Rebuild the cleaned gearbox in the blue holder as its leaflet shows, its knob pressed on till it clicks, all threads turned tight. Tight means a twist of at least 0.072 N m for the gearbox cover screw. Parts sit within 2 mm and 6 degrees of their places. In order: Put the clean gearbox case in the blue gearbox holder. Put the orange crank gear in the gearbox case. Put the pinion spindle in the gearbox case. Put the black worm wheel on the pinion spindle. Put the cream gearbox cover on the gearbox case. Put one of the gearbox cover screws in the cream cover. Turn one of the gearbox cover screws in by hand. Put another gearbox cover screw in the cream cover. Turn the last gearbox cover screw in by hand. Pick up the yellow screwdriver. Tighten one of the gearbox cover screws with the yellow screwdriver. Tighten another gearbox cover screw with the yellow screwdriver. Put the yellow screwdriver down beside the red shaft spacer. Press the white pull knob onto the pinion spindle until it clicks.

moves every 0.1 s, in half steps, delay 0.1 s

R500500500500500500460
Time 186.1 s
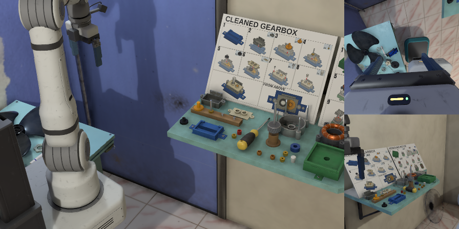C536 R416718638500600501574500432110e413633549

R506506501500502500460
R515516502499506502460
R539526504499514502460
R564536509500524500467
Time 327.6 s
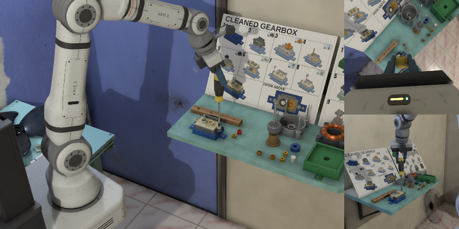C536 R525725607536593511528500404031e433636552

R500500500500496500500
R500500500499486502500
R500498500499484502500
R500496500500488500500
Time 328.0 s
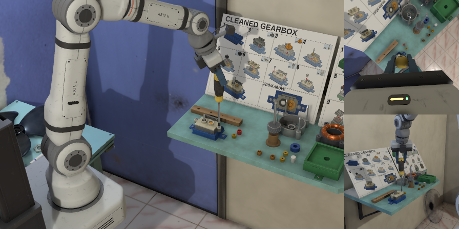C536 R525725607535593512532500405031e433636552

R500494500500490500500
R500494500498492499500
R500492500500494500500
R499490502500496500500
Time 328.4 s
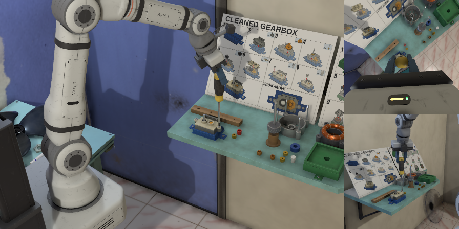C536 R525724607534593514538500408031e433636551

hold
hold
hold
hold
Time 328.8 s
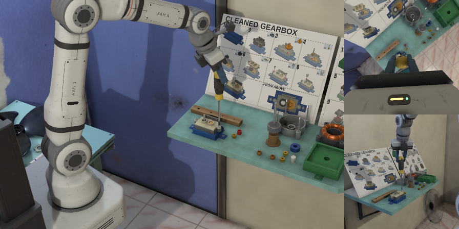C536 R524723607534593514539500408031e433636551

hold
hold
hold
R500484500
R497468501500494500500
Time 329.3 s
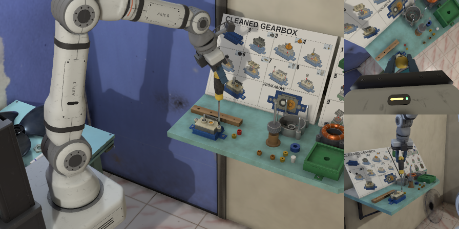C536 R524723607534593514539500408031e433636551

R489458507500466500500
R479460516500434500500
R472468521502412501500
R468478523503400499500
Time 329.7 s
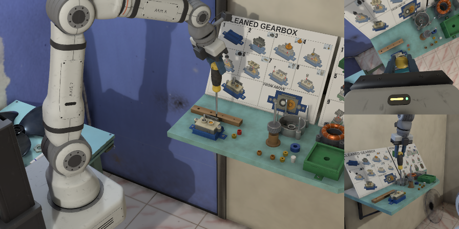C536 R522715609528593524566500425031e430635549

R466488522503396499500
R465492521501396498500
R466496520500394500500
R467498518502394501500
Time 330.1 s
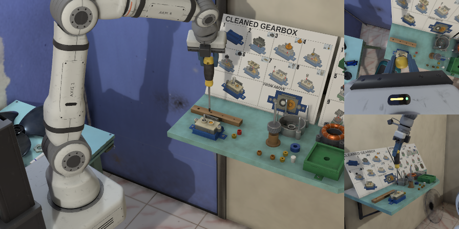C536 R514713614505593537599500488031e432635549

R466502515502396501500
R466504515503396499500
R467506513503398499500
R471510511502402501500
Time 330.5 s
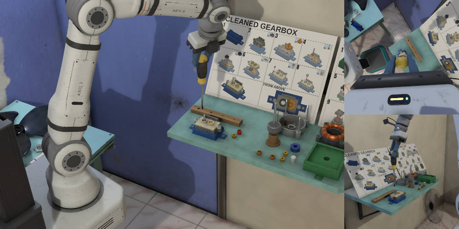C536 R507713617478593531581500559031e441638554

R474514508500414500500
R480518507500432500500
R486520504500458500500
R495522501500480500500
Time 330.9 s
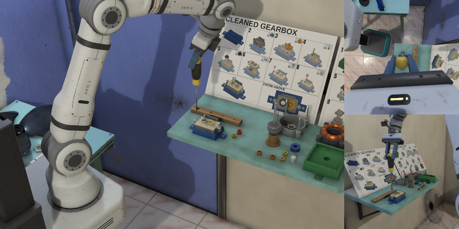C536 R502717619465593514537500593031e447642560

R498514499
R498504499500498500500
hold
hold
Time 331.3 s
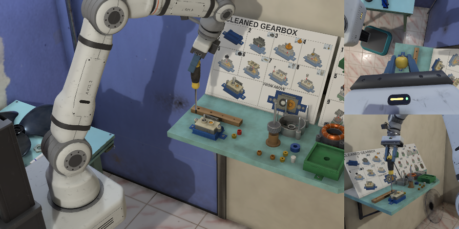C536 R502719619464593512532500595031e449642562

hold
hold
R500500500
hold
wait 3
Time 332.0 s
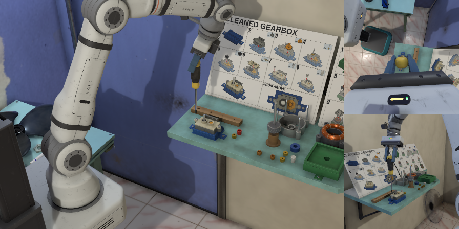C536 R502719619464593512532500595031e449642562

R501500498
R504504498
R506508497
R506508497
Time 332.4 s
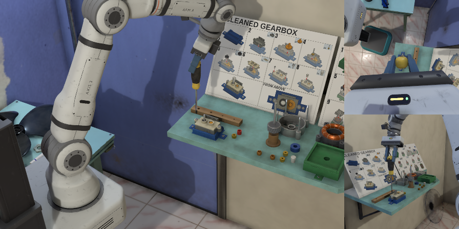C536 R502720619464593512532500595031e449643562

R505508496
R502508497
R500510500
R499508502
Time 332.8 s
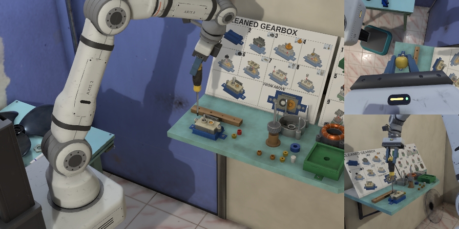C536 R503722618464593512532500595031e450643562

R496508502
R495508501
R495508501
R497506501
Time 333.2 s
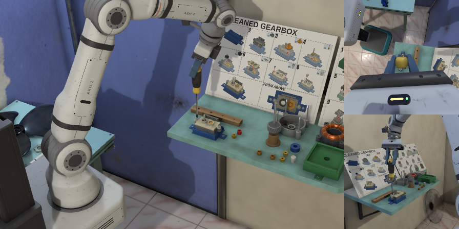C536 R503724618464593512532500595031e450643562

R497508501
R497508501
R496508502
R500498500
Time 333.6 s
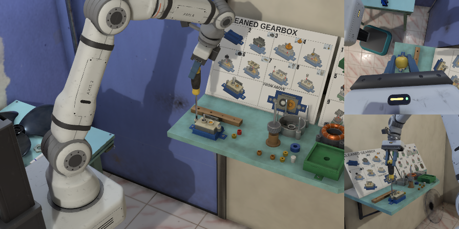C536 R502725619464593512532500595031e450643563

hold
hold
hold
hold
hold
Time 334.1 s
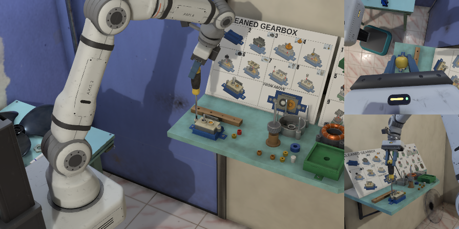C536 R502725619464593512532500595031e450643563

hold
R500500500500502500500
R502500501500508500500
R502500501500516500500
R502500501500524500500
R502500501501532498500
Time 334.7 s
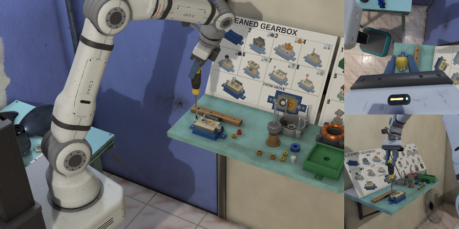C536 R502725619465592516542500591031e449643562

R502500501501538498500
R503500502500540500500
R505500503500540500500
R503500502498542499500
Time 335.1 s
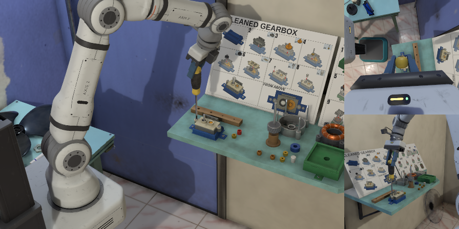C536 R503725619470592524562500578031e447641559

R503500502499542497500
R503500502499540497500
R503500502498540499500
R503500502500540500500
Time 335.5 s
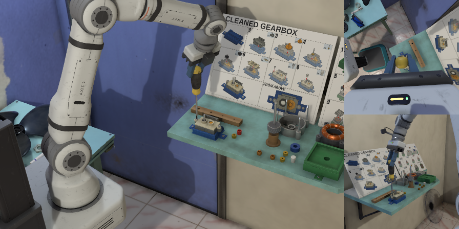C536 R503725620478592531583500556031e443639556

R503500502501540498500
R503498502500540500500
R503498502498542499500
R504500500501542498500
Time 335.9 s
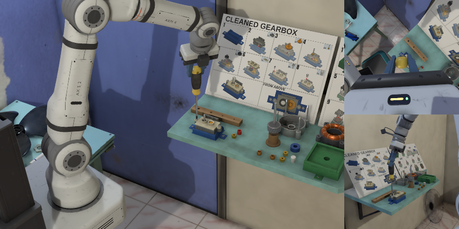C536 R504725620488593536595501530031e438637554

R503500499501540498500
R504500500501540498500
R504502500498540499500
R505502499500542500500
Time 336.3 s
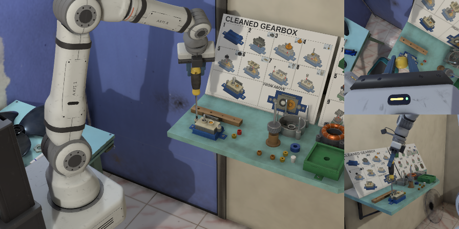C536 R504725620499593538600500501031e434636551

R504502498500540500500
R503502499498540499500
R503502499498540499500
R504502498498542499500
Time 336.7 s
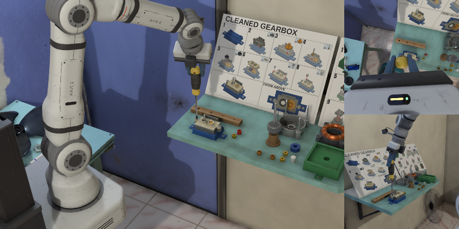C536 R505725620510593537596500472031e430635550

R504502498498542499500
R504502498498540499500
R504502498498540499500
R504502498498540499500
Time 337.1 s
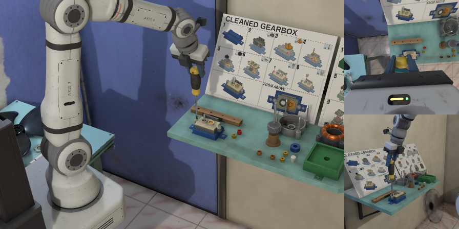C536 R506725619522592531581500442031e426634549

R504502498498542499500
R504502498498542499500
R504502498500540500500
R502500497500540500500
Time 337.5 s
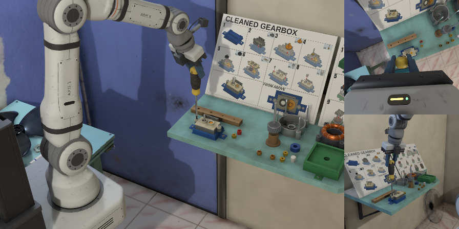C536 R506725619529593524563500423031e425634549

R502502497500542500500
R502502497498542499500
R502502497500540500500
R502502497500540500500
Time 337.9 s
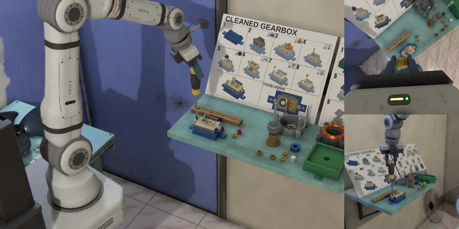C536 R506725619535593515538500408031e425634550

R502502497500542500500
R502500497498542499500
R502502497498542499500
R500502496500542500500
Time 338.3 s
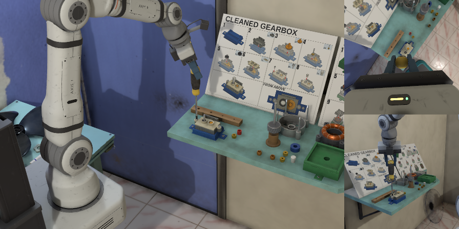C536 R507725618538593504510500401031e427635553

R500500496500542500500
R499500497500542500500
R499502497498542499500
R499502497498542499500
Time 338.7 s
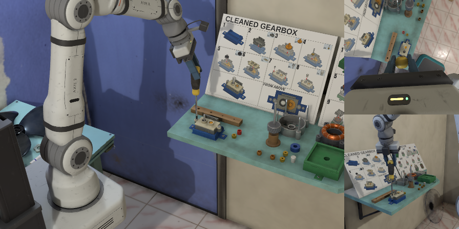C536 R507725617537593493481500402031e429636556

R500502496500542500500
R500502496500542500500
R498502496500536500500
R499502497498522499500
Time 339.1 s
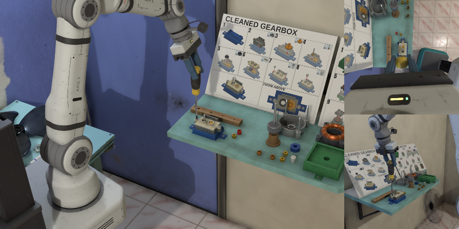C536 R507725617533593483453500412031e432637560

hold
R500500500500500500500
hold
hold
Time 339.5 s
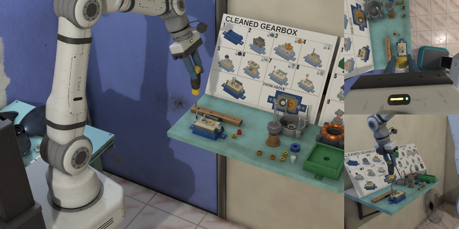C536 R506725617532593481449500414031e432638562

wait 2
R500500500500502500500
R498500499500512500500
R499500497500524500500
R499500497500532500500
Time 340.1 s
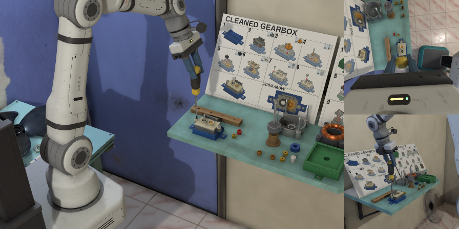C536 R506725617532593479445500417031e433638562

R499500497500536500500
R497500498500534500500
R497500498500532500500
R498500499500522500500
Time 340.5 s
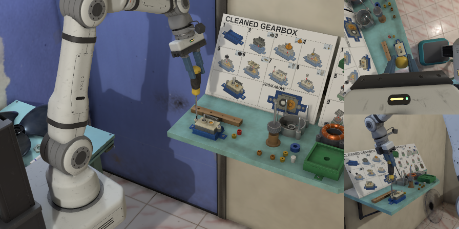C536 R506725616526593472427500431031e435639565

hold
R500500500500498500500
R500500500500488500500
R500498500500486500500
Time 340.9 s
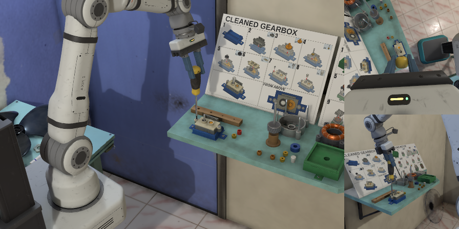C536 R506725616525593471424500435031e436640566

R500496500500488500500
R502496501500490500500
R502494501500492500500
R500492500500494500500
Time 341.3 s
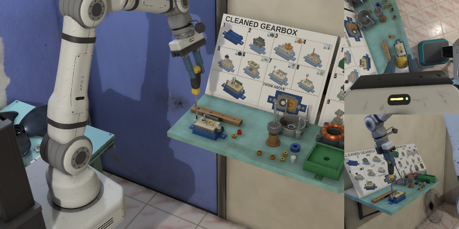C536 R506725616527593473430500428031e435639565

R500490500500496500500
R498492499
hold
hold
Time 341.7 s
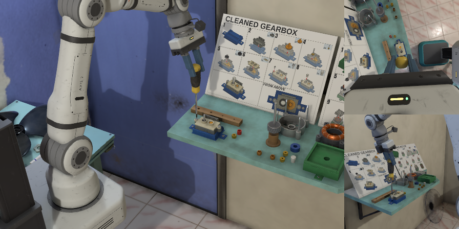C536 R506723616528593474432500427031e434639564

hold
R502486501
R507474500502502501500
R526474499510514503500
R551484499515530506500
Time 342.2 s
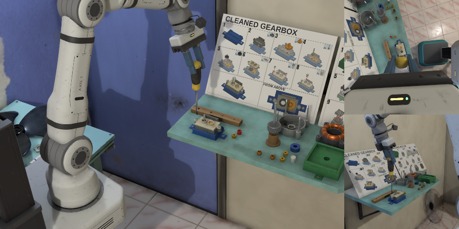C536 R507720616527593475431500428031e434638564

R579496499523546508500
R593508495529560510500
R596518486535572506500
R593528479539578500500
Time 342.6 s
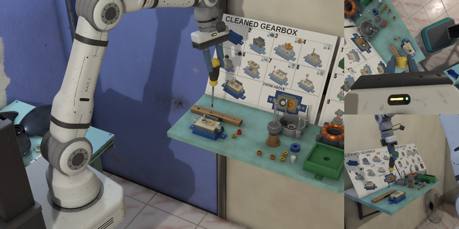C536 R523720616513598485410505458031e445642566

R583538476541582493500
R571546472539584488500
R559556474536582481500
R549560479531576478500
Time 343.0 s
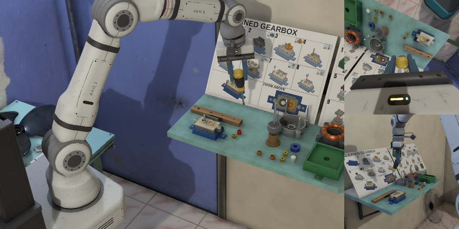C536 R540729611515599506402513518031e454645563

R535558488523562481500
R524556495516544484500
R510544499508522491500
R500530500
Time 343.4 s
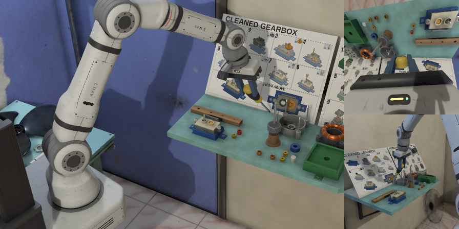C536 R547741609530595512419519556031e456645561

R494520494
R492516486499500502500
R488520477495502504500
R485528470490502506500
